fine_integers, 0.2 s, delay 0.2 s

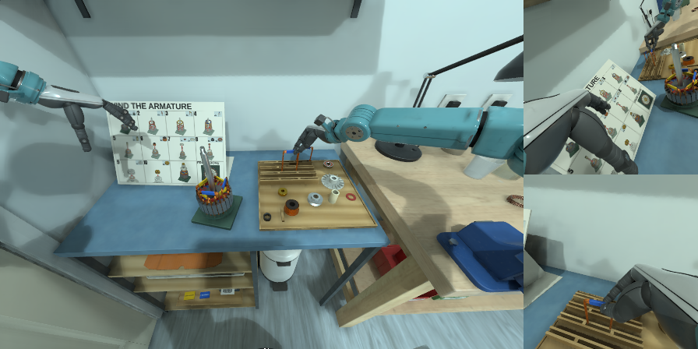R 653 -243 958, 15 56 -82, 96 -26 0, 0, tips 15 38 124, 17 53 125, 6 44 69. L 667 290 1067, -5 -14 -99, -68 73 -7, 96, tips 15 12 123, 21 -106 124, 4 -106 125. Base. Head -12 42. Camera 177 -17 1302, 73 -15 -67, -21 -98 0
65264,-24254,95805,-21367,-16328,-6760,0,1504,3846,12382,1693,5290,12540,642,4409,6912,66661,28958,106679,11081,-28258,1722,9600,1516,1200,12309,2119,-10566,12424,411,-10620,12530,0,0,0,-2095,7337

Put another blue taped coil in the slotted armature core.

65207,-24167,97169,-21358,-16347,-6737,0,1598,4791,12057,1845,4276,12145,642,4408,6530,66654,28974,106694,11083,-28259,1721,9600,1516,1200,12309,2119,-10566,12424,411,-10620,12530,-2,-11,0,-2093,7337
